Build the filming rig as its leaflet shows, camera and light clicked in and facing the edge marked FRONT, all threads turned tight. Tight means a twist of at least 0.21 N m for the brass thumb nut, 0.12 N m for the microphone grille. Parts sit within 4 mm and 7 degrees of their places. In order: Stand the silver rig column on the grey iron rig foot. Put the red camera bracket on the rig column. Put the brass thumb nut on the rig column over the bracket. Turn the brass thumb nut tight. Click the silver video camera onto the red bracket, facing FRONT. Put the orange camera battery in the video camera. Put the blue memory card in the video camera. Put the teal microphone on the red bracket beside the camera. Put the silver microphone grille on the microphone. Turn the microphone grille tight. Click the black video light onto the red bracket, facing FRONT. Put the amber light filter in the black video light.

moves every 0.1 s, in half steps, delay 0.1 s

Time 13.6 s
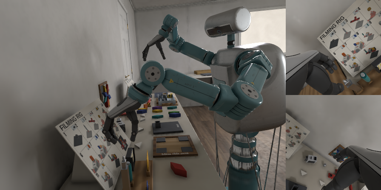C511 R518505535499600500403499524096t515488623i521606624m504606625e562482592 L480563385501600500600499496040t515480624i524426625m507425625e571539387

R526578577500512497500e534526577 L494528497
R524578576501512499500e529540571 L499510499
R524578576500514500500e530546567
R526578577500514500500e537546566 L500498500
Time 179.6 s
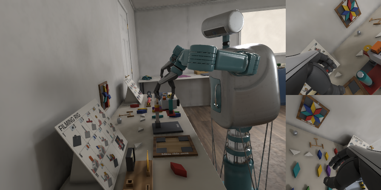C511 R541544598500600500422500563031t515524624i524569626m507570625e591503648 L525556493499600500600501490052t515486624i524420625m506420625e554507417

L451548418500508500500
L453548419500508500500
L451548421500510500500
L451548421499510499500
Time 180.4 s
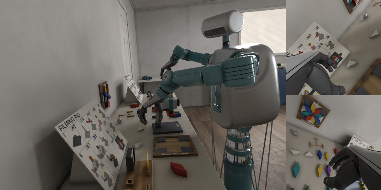C511 R541544598500600500422500563031t515524624i524569626m507570625e591503648 L504577458500600500597500477052t515487624i524420625m506420625e575518397

L472526454499506501500
L484512476
hold
hold
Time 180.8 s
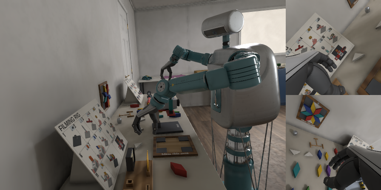C511 R541544598500600500422500563031t515524624i524569626m507570625e591503648 L498583448500600499596500473052t515487624i524420625m506420625e576519396

hold
L500500500
hold
B500501495
B501503486
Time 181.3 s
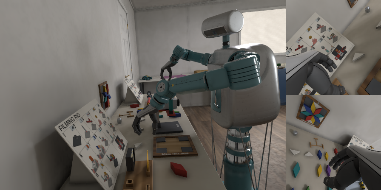C511 R541544598500600500423500563031t515524624i524569626m507570625e591503648 L498583448500600499596500473052t515487624i524420625m506420625e576519396

B502504476
B503506466
B504508457
B505509449
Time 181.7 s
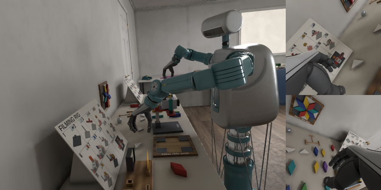C511 R547544603500600500428500570031t515524624i524569626m507570625e599503649 L491583458500600499594500465052t515487624i524420625m506420625e567519399

B506510441
B506511435
B506512430
B507513426
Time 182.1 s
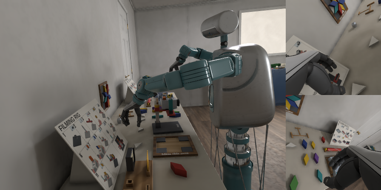C511 R561544615500600500442500582031t515524624i524569626m507570625e620503650 L479583482500600499585500448052t515487624i524420625m506420625e544519409

B507514423
B507514422
B508513422
B508513423
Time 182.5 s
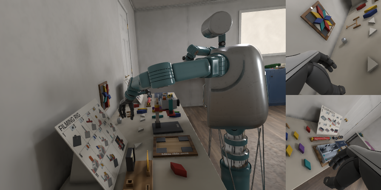C511 R581544624500600500463500593031t515524624i524569626m507570625e647503644 L471583515500600500571500429052t515487624i524420625m506420625e517519428

B507513425
B506512429
B506511434
B506511440
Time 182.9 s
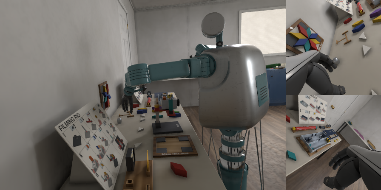C511 R600544629499600500483500599031t515524624i524569626m507570625e671503634 L470583544500600500555500416052t515487624i524420625m506420625e495519453

B505510447
B504508455
B503506464
B502504473
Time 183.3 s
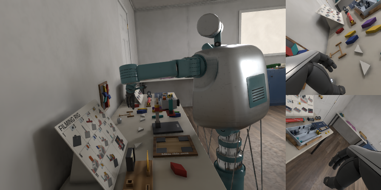C511 R617544629500600500501500600031t515524624i524569626m507570625e687503622 L474583569499600500539500408052t515487624i524420625m506420625e483519474

B501503483
hold
hold
hold
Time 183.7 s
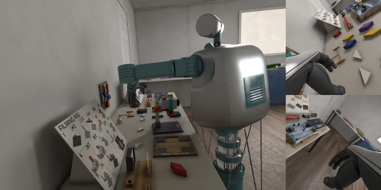C511 R621544629500600500505500600031t515524624i524569626m507570625e692503618 L475583575499600500535500406052t515487624i524420625m506420625e480519481

hold
L476506499500502500500
L450512497500506500500
L426520496500508500500
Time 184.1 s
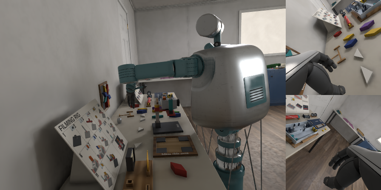C511 R621544629500600500505500600031t515524624i524569626m507570625e692503618 L472584575499600500534500406052t515487624i524420625m506420625e480520481

L411526498500510500500
L408532498500510500500
L416538498500508500500
L436542497500506500500
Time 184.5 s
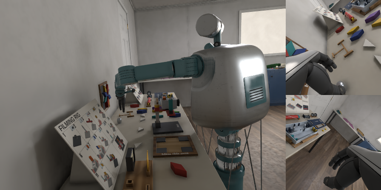C511 R621544629500600500505500600031t515524624i524569626m507570625e692503618 L454590575500600500528500404052t515487624i524420625m506420625e480522484

L459540497501506501500
L482526499
hold
hold
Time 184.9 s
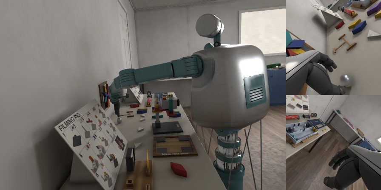C511 R621544629500600500505500600031t515524624i524569626m507570625e692503618 L446597574500600500525500403052t515487624i524420625m506420625e480526489

L500500500
L500502500
L503516503
L507530504499500499500
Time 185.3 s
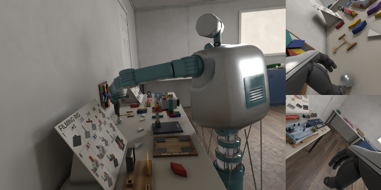C511 R621544629500600500505500600031t515524624i524569626m507570625e692503618 L447597574500600500525500403052t515487624i524420625m506420625e480526489

L506538503
L503538500
L501534499e500510514
L500526500
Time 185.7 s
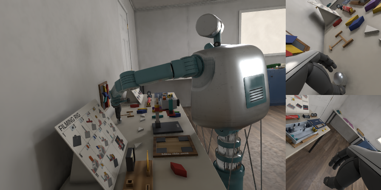C511 R621544629500600500505500600031t515524624i524569626m507570625e692503618 L448605575500600500525500403052t515487624i524420625m506420625e480529491

L497514500
hold
L500502500
hold
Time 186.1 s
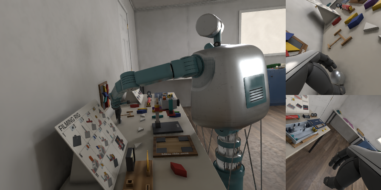C511 R621544629500600500505500600031t515524624i524569626m507570625e692503618 L447608575500600500525500403052t515487624i524420625m506420625e481530493

L500500500t500496500i500503500m500502500
Lt500494500i500505500m500505500
Li500505500
Lt500496500i500505500m500504500
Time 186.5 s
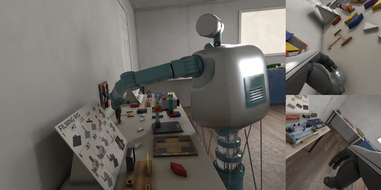C511 R621544629500600500505500600031t515524624i524569626m507570625e692503618 L447608575500600500525500403045t515483624i524423625m506423625e481530493

Lt500496500i500505500m500504500
Lt500496500i500505500m500504500
Lt500496500i500505500m500504500
Lt500496500i500505500m500504500
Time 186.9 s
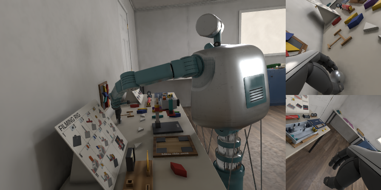C511 R621544629500600500505500600031t515524624i524569626m507570625e692503618 L447608575500600500525500403035t515478624i524429625m506428625e481530493

Lt500496500i500505500m500504500
Lt500501500i499500500m500504500
Lt500501500i500499500m500504501
Lm500504501
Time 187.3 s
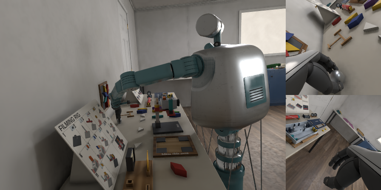C511 R621544629500600500505500600031t515524624i524569626m507570625e692503618 L447608575500600500525500403031t515478625i524432626m506433625e481530493

Lt500495499i500502499m500501499
Lt501488498i499506499m500503498
L500498500t501486497i499506499m500504498
L500490500t501486497i499507499m500506498
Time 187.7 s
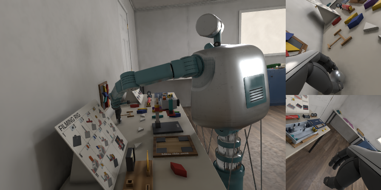C511 R621544629500600500505500600031t515524624i524569626m507570625e692503618 L447608575500600500525500403028t515476624i524432625m506433625e481530493

L503480500t501486496i499508498
L514464502500498500500t501485497i499509498m500507498
L528450502500496500500
L551442504500492500500t501486497m500507497
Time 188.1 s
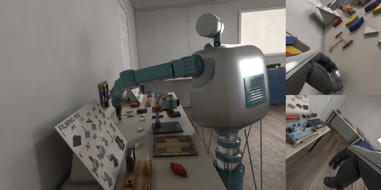C511 R621544629500600500505500600031t515524624i524569626m507570625e692503618 L449602575500600500525500403027t515475624i524433625m506434625e480528491

L569442505500488500500t501484496m500507497
L579446509500488500500t501482495i499509497m500508496
L579452509500488500500t501480494i498510497m500509496
L565462507500490500500t502479494i498511497
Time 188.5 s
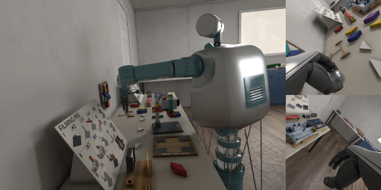C511 R621544629500600500505500600031t515524624i524569626m507570625e692503618 L464590576500600500533500406027t515475624i524433625m507434625e480522485

L547474506501492499500
L526486502
L508496500499498499500
Lt502486496i499508498m499507498
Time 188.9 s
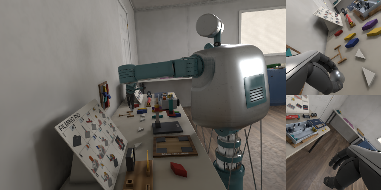C511 R621544629500600500505500600031t515524624i524569626m507570625e692503618 L473585577500600500537500407027t515475624i524433625m507434625e480520483

hold
B500500501
Lm500506498 B497498507
B493495518
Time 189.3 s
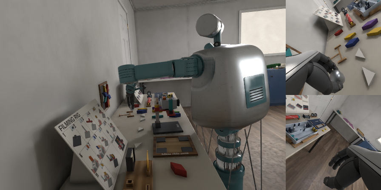C511 R621544629500600500505500600031t515524624i524569626m507570625e692503618 L473585577500600500538500407027t515475624i524433625m506434625e480520483

B488491531
B484488544
B480484554
B477482563
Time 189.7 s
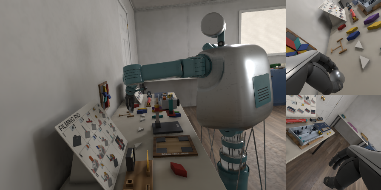C511 R614544626500600500494500600031t515524624i524569626m507570625e687503622 L472585558500600500548500412027t515475624i524433625m506434625e488520469

B475480569
B474479572
B474478574
B474478573
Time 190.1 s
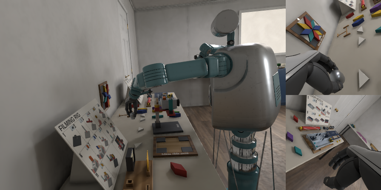C511 R602544619500600500473500596031t515524624i524569626m507570625e674503630 L478585522500600500565500424027t515475624i524433625m506434625e511520440

B475480570
B477482564
B480484556
B483487546
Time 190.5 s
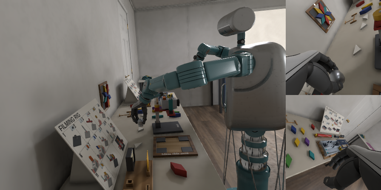C511 R592544610500600500453500588031t515524624i524569626m507570625e660503636 L491585489500600500580500439027t515475624i524433625m506434625e542520414

B487490535
B492494522
B497498509
hold
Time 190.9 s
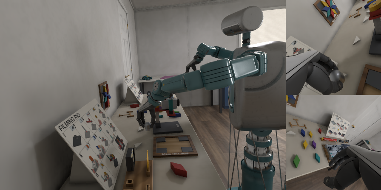C511 R589544605500600500445500584031t515524624i524569626m507570625e652503638 L499585475500600500585500447027t515475624i524433625m506434625e560520404

hold
hold
hold
L506478506
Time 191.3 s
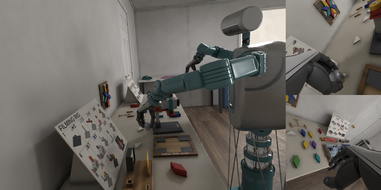C511 R588544605500600500445500584031t515524624i524569626m507570625e652503638 L499585476500600500585500447027t515475624i524433625m506434625e560520404

L512454511500498500500
L517430517500496500500
L522414521500494500500
L526404525500494500500
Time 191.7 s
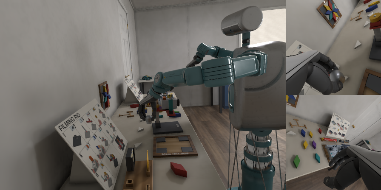C511 R589544605500600500445500584031t515524624i524569626m507570625e652503638 L502574478500600500586500449027t515475624i524433625m506434625e560518403

L529402528500494500500
L532404530500492500500e493462510
L538410536500492500500
L548424546500490500500
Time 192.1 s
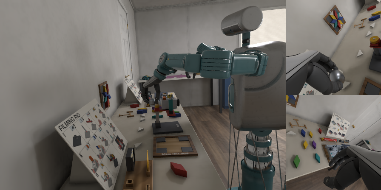C511 R588544605500600500445500584031t515524624i524569626m507570625e652503638 L508554484499600500589501454027t515475624i524433625m506434625e560512405

L561442555500488503500
L569468563500486503500t501484497m500507498
L574490570500486500500t501482496i499510498m500508497
L574504570500486500500t501480495i499511497m500509497e466474570
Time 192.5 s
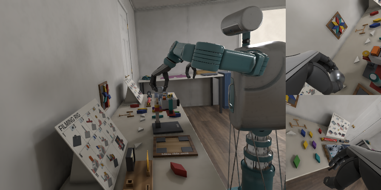C511 R589544605500600500445500584031t515524624i524569626m507570625e652503638 L522543496498600500593502462027t515475624i524433625m506434625e555505412

L568510565501488501500t501479494e471474574
L549526544500490500500i498511497m499510496
L527538523
L509530508
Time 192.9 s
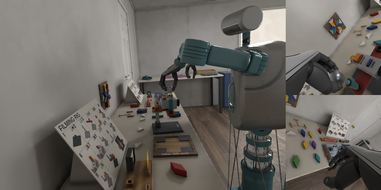C511 R589544605500600500445500584031t515524624i524569626m507570625e652502638 L534547508497600500595502470026t514475624i524433625m506434625e549501426

Lt502486497i499508498m500507498
hold
hold
L500508500501498501500
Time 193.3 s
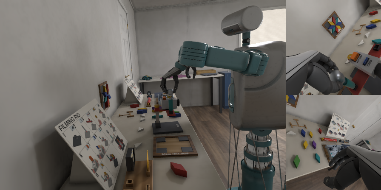C511 R589544605500600500445500584031t515524624i524569626m507570625e652502638 L535550508498600500595502470027t514476624i525433625m506434625e548502428

L500516500
L500520500
L499518499
L499514499
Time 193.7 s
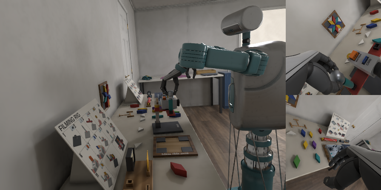C511 R588544605500600500445500584031t515524624i524569626m507570625e652502638 L535553508497600500596503471027t515476624i525433625m506434625e547504428

L499512499
hold
Lt503484496i498508498m500507497
Lt503482495i498509497m500508496
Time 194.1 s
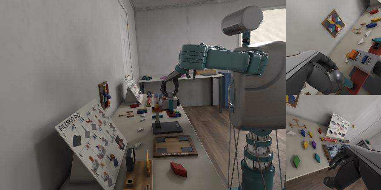C511 R589544605500600500445500584031t515524624i524569626m507570625e652502638 L535554508497600501596503471027t515476624i525433625m506434625e547505428

Lt503480494i498510497m500509496
Lt503479494i498511497
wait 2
L497502500
L497500500500508500500
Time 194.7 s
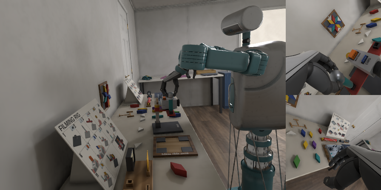C511 R589544605500600500445500584031t515524624i524569626m507570625e652502638 L535555508497600501596503471026t515475624i524433625m507434625e547505428

L497500500499544501500
L499500499497582500500e528510433
L500500497497598500500t502481495i499510497m499508497
L499500499499598501500t502479495i498511497m499509497
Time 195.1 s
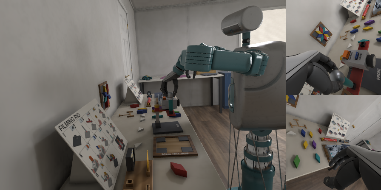C511 R589544605500600500445500584031t515524624i524569626m507570625e652503638 L534554508497600500577502436027t516475624i524433625m507434625e550506420

L499500501499596501500
L499500501497594500500
L497502500497592500500
L497502500499594501500
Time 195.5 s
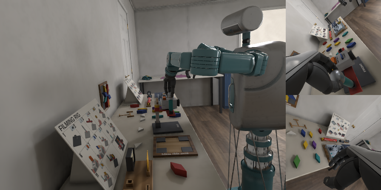C511 R589544605500600500445500584031t515524624i524569626m507570625e652503638 L534554508497600500517500402026t516475625i523433625m506435625e553510414

L500502500499598501500
L500502500497604500500e469510562
L501502501496606502500t500479494
L500500503496606502500
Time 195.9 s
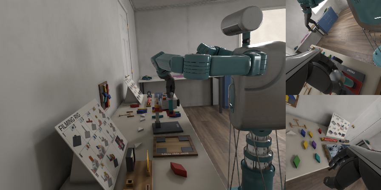C511 R589544605500600500445500584031t515524624i524569626m507570625e652503638 L534555508497600501447499415026t517475625i523433625m506435625e549513422

L500502500496608502500
L500502500496608502500e478494601
L500502500494608503500
L500502500494606503500e494472594
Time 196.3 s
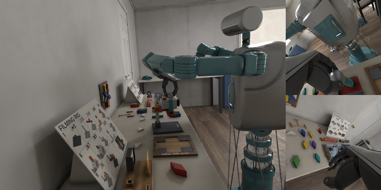C511 R589544605500600500445500584031t515524624i524569626m507570625e652503638 L534555508497600502403498477026t516475625i523433625m506435625e543514442

L500502500494606503500e503446583
L499500499494608503500t499480494i499512497e512432575
L499500499494608503500e520426563
L497500500496606504500e520434552
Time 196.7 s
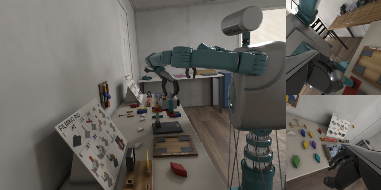C511 R589544605500600500445500584031t515524624i524569626m507570625e652503638 L534555508498600501415498552026t516475625i524433625m506435625e543505459

L497500500496590504500e521446536
L499500499497552503500
hold
Lt500481495i499510497m500507497
